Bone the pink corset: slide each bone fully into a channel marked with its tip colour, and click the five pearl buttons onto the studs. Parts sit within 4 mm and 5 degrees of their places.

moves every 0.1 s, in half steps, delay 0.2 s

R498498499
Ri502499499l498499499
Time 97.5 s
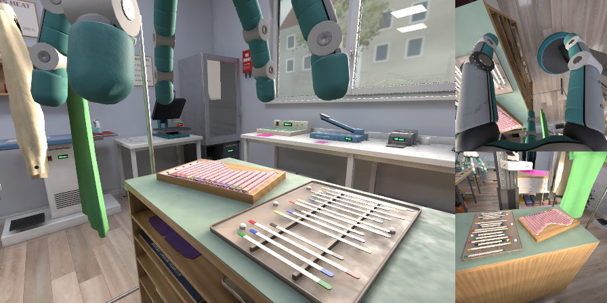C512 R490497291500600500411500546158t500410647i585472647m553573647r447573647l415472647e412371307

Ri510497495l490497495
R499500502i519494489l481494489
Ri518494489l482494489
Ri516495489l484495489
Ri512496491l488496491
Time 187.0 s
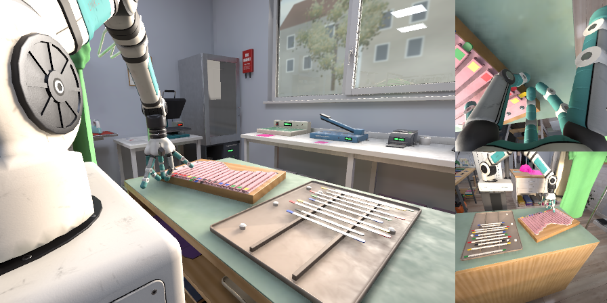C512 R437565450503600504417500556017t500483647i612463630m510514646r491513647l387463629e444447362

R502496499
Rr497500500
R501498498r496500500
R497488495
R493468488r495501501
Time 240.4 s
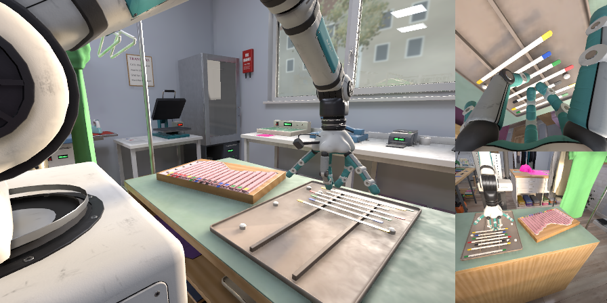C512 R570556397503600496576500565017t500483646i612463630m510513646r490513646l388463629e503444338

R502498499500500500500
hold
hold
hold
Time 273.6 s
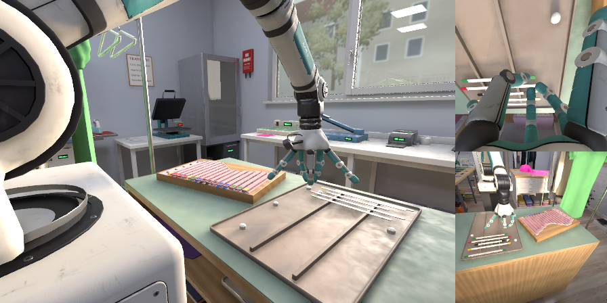C512 R561556408504600498540501592017t500484647i612464630m509514647r490513647l390464632e500445342

R566498492500536500500
R563498496502536501500
R557498494501534498500
R543498495501526498500
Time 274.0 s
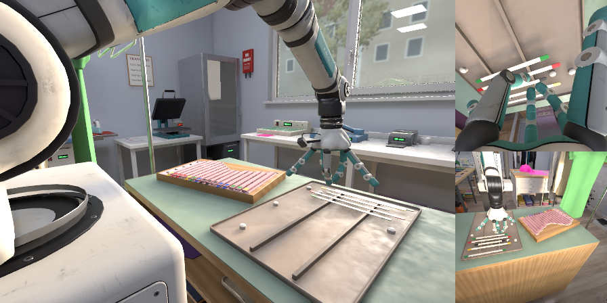C512 R575556407503600496563501577017t500484647i612464630m509514647r490513647l390464632e507454343

R528498495501518498500
R516496496500510500500
R509498498
hold
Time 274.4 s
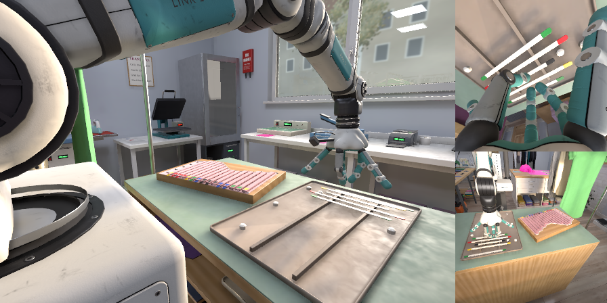C512 R583556407503600496576500565017t500484647i612464630m509514647r490513647l390464632e511460343

hold
hold
hold
hold
hold
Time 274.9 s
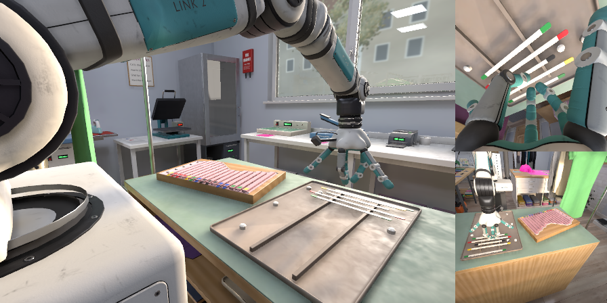C512 R584556407503600496577500564017t500484647i612464630m509514647r490513647l390464632e511460343

hold
R491508479
R479520460
R469532442
R467540438
R476544450
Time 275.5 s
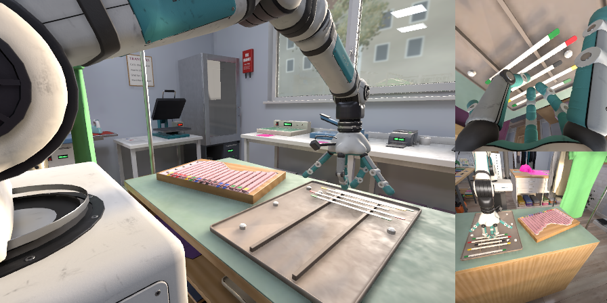C512 R580560400503600496576500564017t500484647i612464630m509514647r490513647l390464632e510454340

R485540471
R491528485
R492514490
R495504495
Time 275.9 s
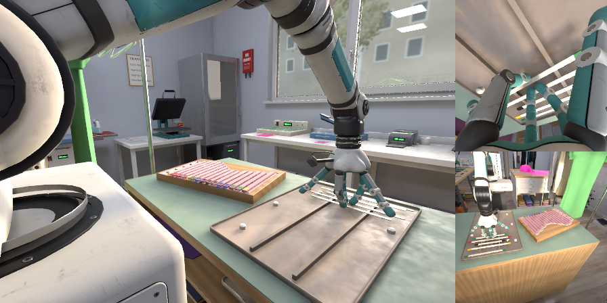C512 R577568393503600496576500564017t500484647i612464630m509514647r490513647l390464632e509451338

hold
hold
hold
Rt500504500i501500499m498497500r502497500l497499497
Rt500505500m497495500r503495500
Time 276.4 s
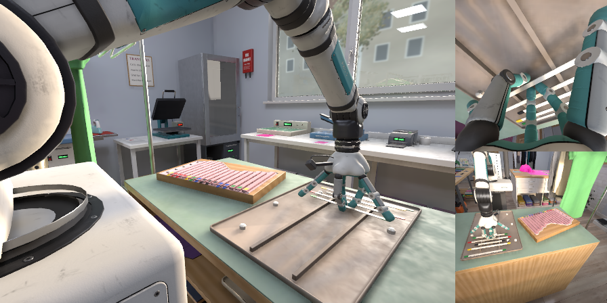C512 R576569393503600496577500564017t500484647i612464630m509514647r490513647l390464632e509451338

Rt500506500r503495500
Rm497495500r504495500
Rt500503498m499497498r502497498l498499498
Ri500499500l500500499
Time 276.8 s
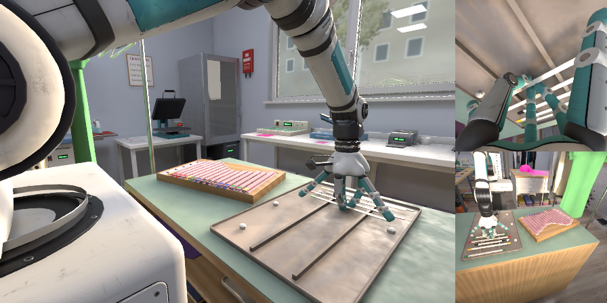C512 R576569393503600496577500564009t500487648i611464631m507510648r493510649l389464631e509451338

Ri499500501l501500500
Rm499499499l501500501
hold
hold
R499486496
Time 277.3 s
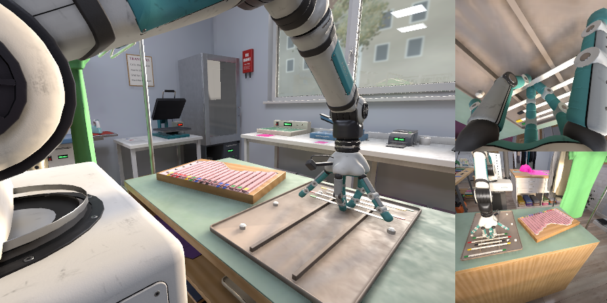C512 R576569393503600496577500564009t500487647i610464632m508510647r493510647l393465634e509451338

R499462498
R488446499502494499500i499501501r501498499
R468444498502482501500
R449458497500472500500
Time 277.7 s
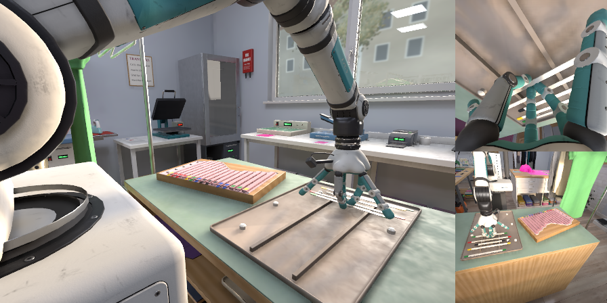C512 R576564393503600496576500565010t500487647i610464632m507511647r493510647l391464633e507447337

R438478500500466500500
R434492501500462500500
R432498499499462502500
R434498499499462502500
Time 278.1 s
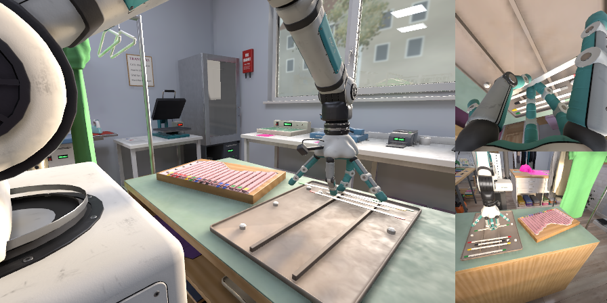C512 R565558393504600497561499579010t500487647i609465633m507511647r493510647l391464633e499438335

R434498499499462502500i499500501m499498499
R432498499500462500500
R432498499500462500500
R434498499501462502500i500500499
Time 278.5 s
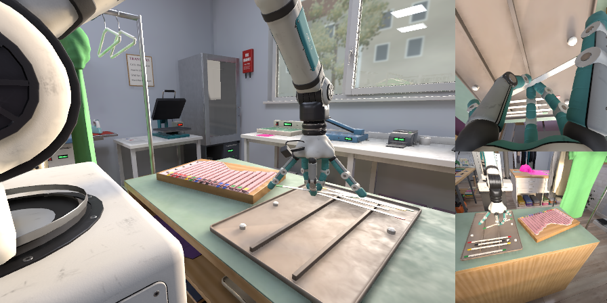C512 R551558393505600498536500593010t500487647i609465633m507511647r493510647l391464633e492432334

R434498499501464502500
R434498499499464502500
R432498499499462502500
R432498499500462500500
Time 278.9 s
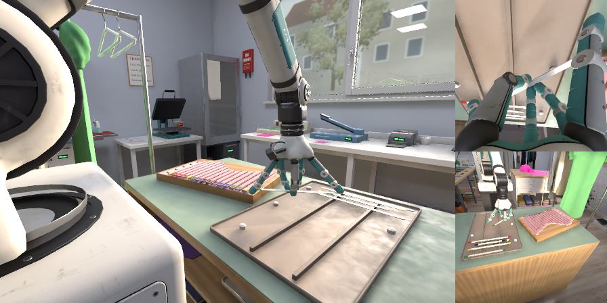C512 R536558394504600500509500600010t500487647i605466636m507511647r493510647l391464633e485427333

R434498499500462500500
R434498499499462502500
R434498499499462502500
R434498499501462502500
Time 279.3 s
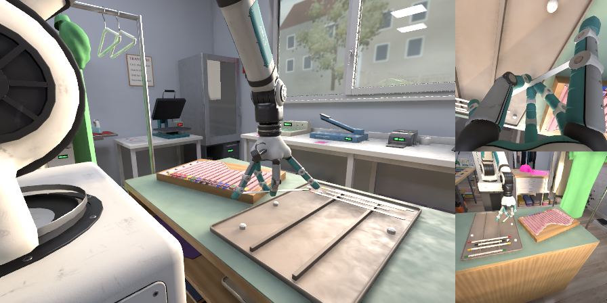C512 R522558394504600501481500598010t500487647i604466637m507511647r493510647l391464633e479424332

R434498499502464501500
R432498499500464500500
R432496499499462502500
R434498499499462502500
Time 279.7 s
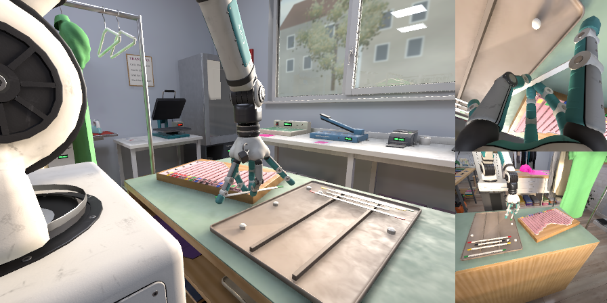C512 R508558395504600502455500589010t500487647i604466637m507511647r493510647l391464633e472421330

R434498499499462502500
R434502499500464500500
R436508498500464500500
R449512499501470502500
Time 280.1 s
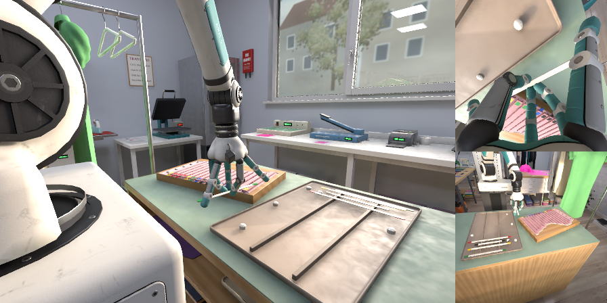C512 R493558395503600502431500573010t500487647i604466637m507511647r493510647l391464633e467419329

R463510499501478502500
R480506499500486500500
R488502499
hold
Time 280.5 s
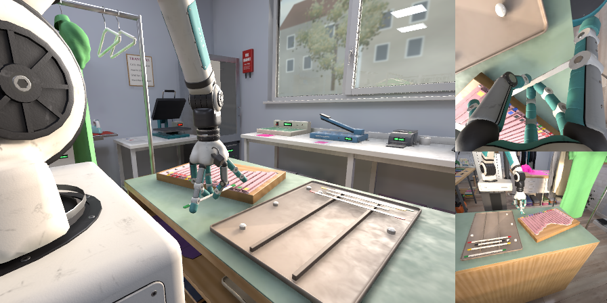C512 R484560395502600503418500558010t500487647i604466637m507511647r493510647l391464633e464419330

hold
hold
hold
R499498498r500497499
hold
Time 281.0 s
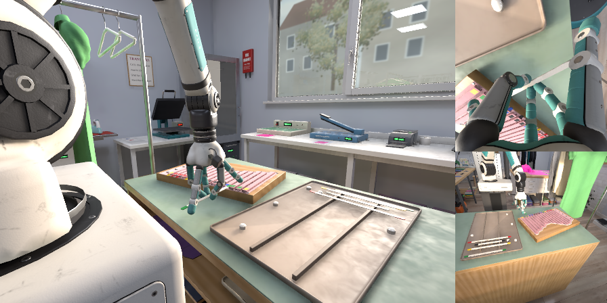C512 R483560395502600503418500557010t500487647i604466637m507511647r493510647l391464633e464419331

hold
hold
R502504499500498500500
R504510501500496500500
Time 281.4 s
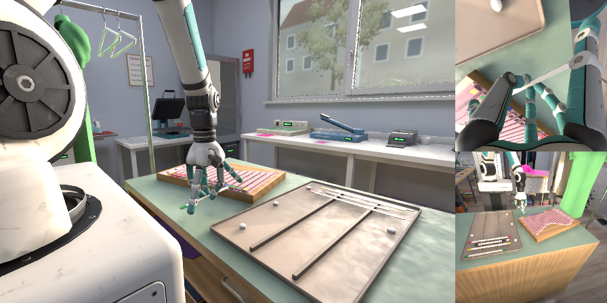C512 R482560395502600503418500557010t500487647i604466637m507511647r492510647l391464633e464419331

R502514501
R501516498
R499514498
R501510498
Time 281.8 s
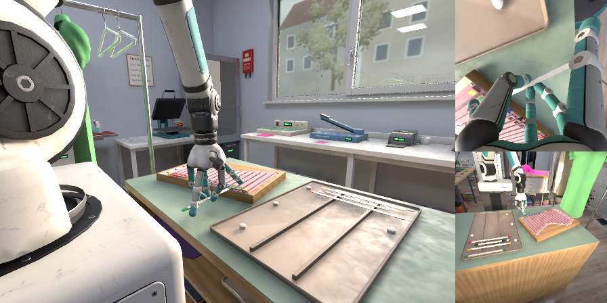C512 R483563396502600502417500555010t500487647i604466637m507511647r492510647l391464633e464421333

hold
hold
R499498498
hold
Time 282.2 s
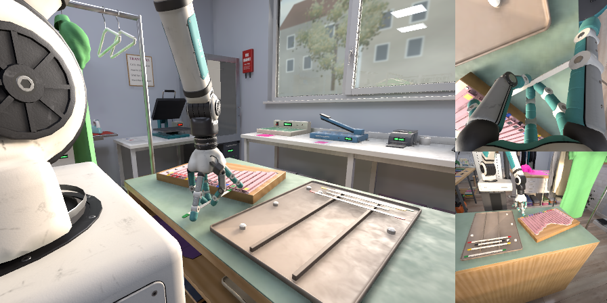C512 R483565396502600502417500555010t500487647i604466637m507511647r492510647l391464633e465422334

hold
Rr502498498
hold
hold
R499486498502496501500
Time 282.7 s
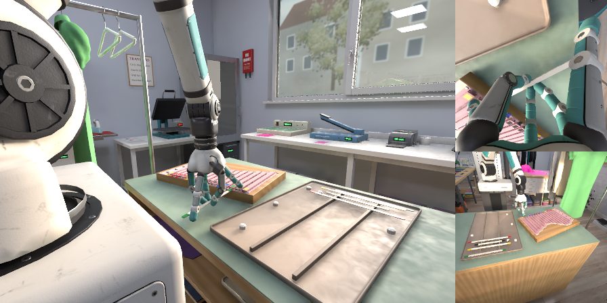C512 R483565396502600502417500555010t500487647i604466637m507511647r492510647l391464633e465422334

R499478498502492501500
R501492496
R502512499
R505514505
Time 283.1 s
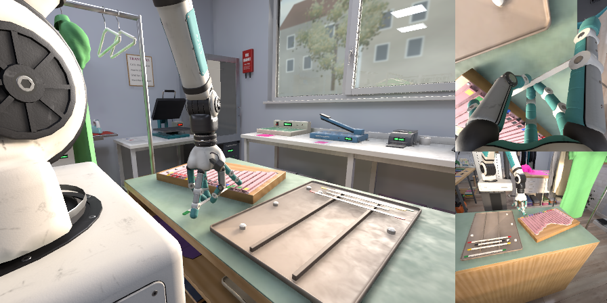C512 R483563396502600503415500552010t500487647i604466637m507511647r492510647l391464633e464421333

R509502515
R517496523
R525494531502500499500
R534494544t500504498m500497499r500498499
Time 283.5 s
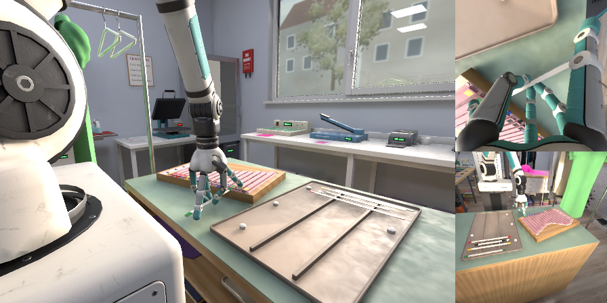C512 R485565399502600503415500552010t500487647i604466637m507511647r492510647l391464633e466423336

R536496551502500499500
R534498546
R526498536
R515498521
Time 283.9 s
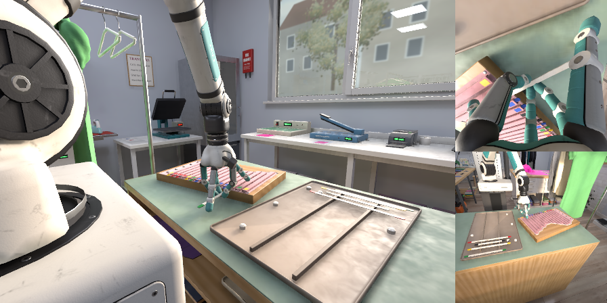C512 R492564409502600504415500552010t500487647i604466637m508510647r492510647l391464633e469427341

R508498510
R502498501
hold
hold
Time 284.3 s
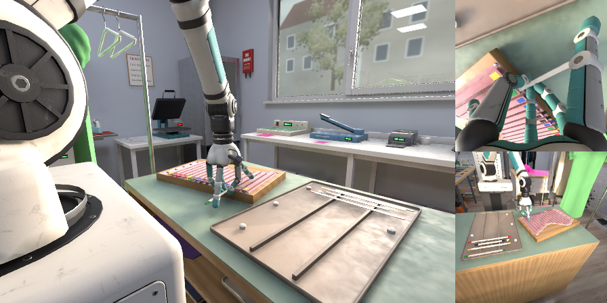C512 R494565413502600504415500552010t500487647i604466637m508510647r492510647l391464633e470429342

hold
hold
Rm499498498r501499499
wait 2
Rt500502499i502499498m500499500r500499500
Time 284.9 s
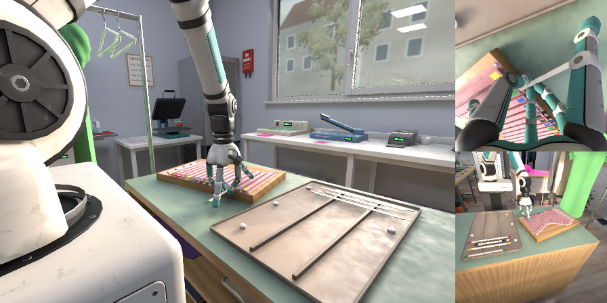C512 R494564413502600505415500552010t500488647i604466637m507511647r492510647l391464633e470429342

Rt500499500i501500500m500500501r500499500
Rr499500500
Rt500499500m501500500r499500500
Rt500499500i501500500m501501500r499501500
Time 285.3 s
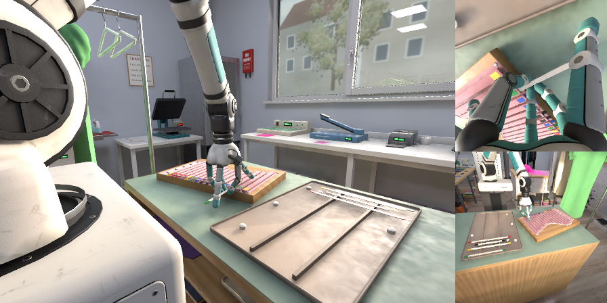C512 R494564413502600505415500552011t500486647i604467637m508511647r492511647l391464633e470429342

Rt500498500r499502500
Rt500497500i499500501m502502500r498502500
Ri502499498r499502500l499500499
Rt500499500i505498496l498499498
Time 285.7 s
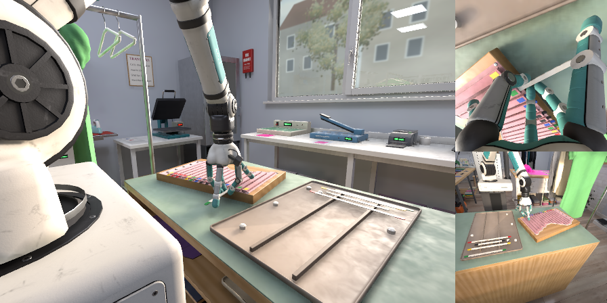C512 R494564413502600505415500552015t500484647i604467637m509512647r491512647l391464633e470429342

hold
R495490488
R486480474
R473478452500502500500i503499497l497500498
